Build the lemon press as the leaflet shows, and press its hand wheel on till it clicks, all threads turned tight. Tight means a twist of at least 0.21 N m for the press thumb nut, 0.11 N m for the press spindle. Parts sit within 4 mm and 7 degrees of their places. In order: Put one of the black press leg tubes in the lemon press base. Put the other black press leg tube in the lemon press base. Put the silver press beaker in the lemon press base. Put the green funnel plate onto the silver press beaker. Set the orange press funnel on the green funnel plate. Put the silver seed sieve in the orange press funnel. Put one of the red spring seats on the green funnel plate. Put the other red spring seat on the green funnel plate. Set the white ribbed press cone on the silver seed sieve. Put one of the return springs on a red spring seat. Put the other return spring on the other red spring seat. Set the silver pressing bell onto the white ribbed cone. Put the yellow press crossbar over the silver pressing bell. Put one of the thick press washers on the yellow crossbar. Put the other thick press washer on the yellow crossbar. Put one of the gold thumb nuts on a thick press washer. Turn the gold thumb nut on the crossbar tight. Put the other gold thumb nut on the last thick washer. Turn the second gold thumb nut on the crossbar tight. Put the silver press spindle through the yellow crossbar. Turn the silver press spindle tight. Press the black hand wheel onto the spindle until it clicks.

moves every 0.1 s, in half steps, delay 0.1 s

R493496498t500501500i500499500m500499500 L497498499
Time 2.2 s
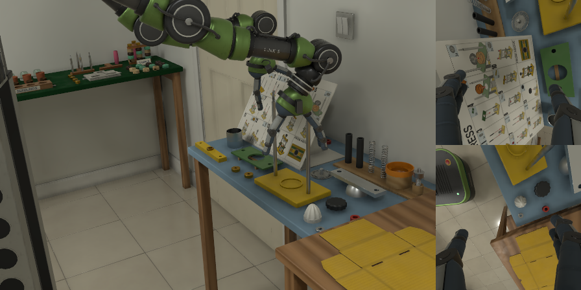C521 R538619560500600500599500516126t500425646i512574647m488574647e476533546 L540615665547588508413548486126t500575645i512426647m488426647e443552649

R492502488498510501500t500509500i500491500m500491500
R488510475496526499500t500512500i500488500m500488500
R483520455493546498500t500511500i500489500m500489500
R478530438489562499500t500510499i500490499m500490499
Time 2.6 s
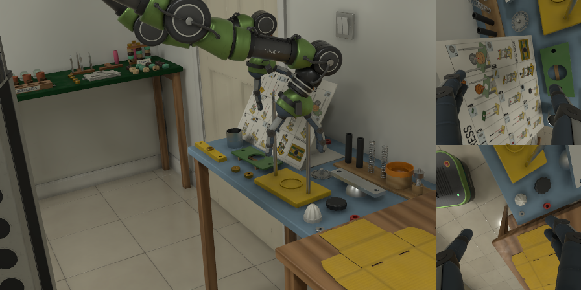C521 R538620558500600498600500508112t500435646i512564647m488564647e476533546 L540615665547588508413548486126t500575645i512426647m488426647e443552649

R476532426488572502500t500511500i500489500m500489500
R474534420488578502500t500511500i500489500m500489500
R472534421489580504500t500512500i500488500m500488500
R470532419489580504500t500511500i500489500m500489500
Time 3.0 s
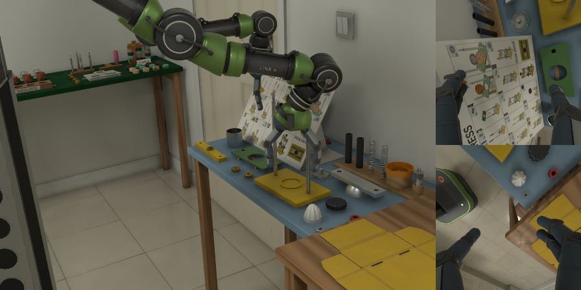C521 R535625548498600493597500475090t500446646i512553647m488553647e472540538 L540615665547588508413548486126t500575645i512426647m488426647e443552649

R467528418489580506500t500511500i500489500m500489500
R465528417489580506500t500511500i500488500m500488500
R463524417490580508500t500512500i500488500m500488500
R462522416490580509500t500512500i500488500m500488500
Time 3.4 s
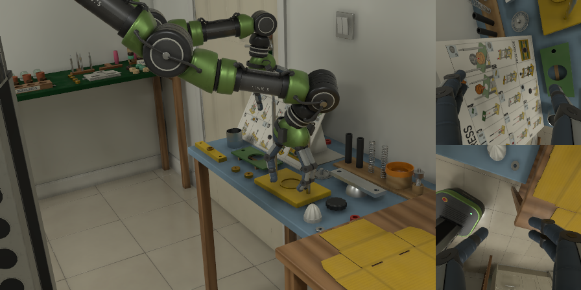C521 R530631533490599489573500431061t500461646i512538647m488538647e467547530 L540615665547588508413548486126t500575645i512426647m488426647e443552649

R460522414493580511500t500501500i500499500m500499500
R460522414493580511500t500513497i500490498m500490498
R460520414495580512500t500505500i500495500m500495500
R459520412495580512500t500514497i500489498m500489498
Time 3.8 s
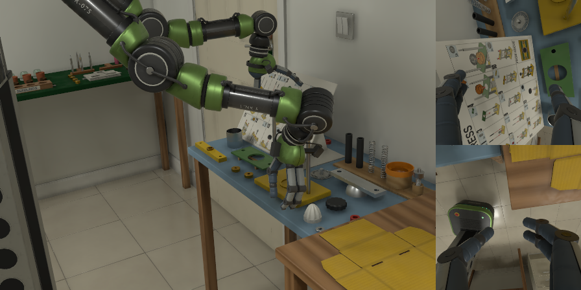C521 R524635520480598492536499407041t500471645i512529646m488529646e461552521 L540615665547588508413548486126t500575645i512426647m488426647e443552649

R459520412497580511500t500526489i500478493m500478493
R457520413500580513500t500498501i500501501m500501501
R457520413500580513500i500506502m500506502
R455520414502580512500
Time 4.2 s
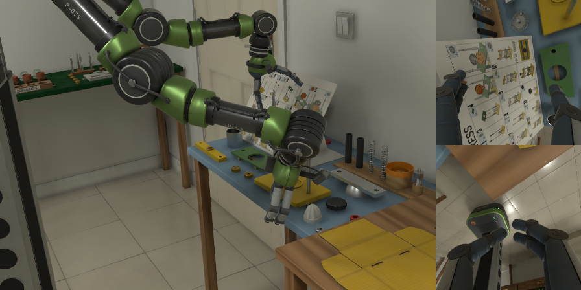C521 R518639506471596502492499400016t500485642i512517644m488517644e455556513 L540615665547588508413548486126t500575645i512426647m488426647e443552649

R456520411504578511500
R455520412506578511500
R455520412506578511500
R455520414507580508500
